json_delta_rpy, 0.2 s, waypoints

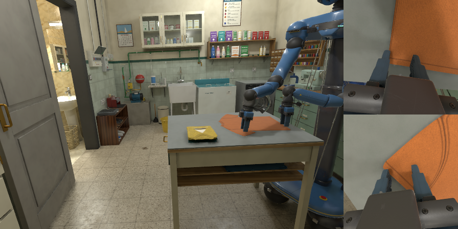R 664 -107 861, 9 -5 -99, -47 -88 1, 40. L 366 -36 861, 0 0 -100, -47 -88 0, 40. Base. Camera 1558 733 1298, -39 -88 -27, -91 42 -5

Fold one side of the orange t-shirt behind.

{"right": {"position": {"x": -0.1, "y": -0.2, "z": -0.3}, "rotation": {"roll": 0.2, "pitch": -0.3, "yaw": 0.4}}, "left": {"position": {"x": 0.4, "y": -0.5, "z": 0.1}, "rotation": {"roll": 0.0, "pitch": 0.1, "yaw": 0.1}}, "base": {"forward": 0.0, "left": -0.4, "turn_left": 0.0}}
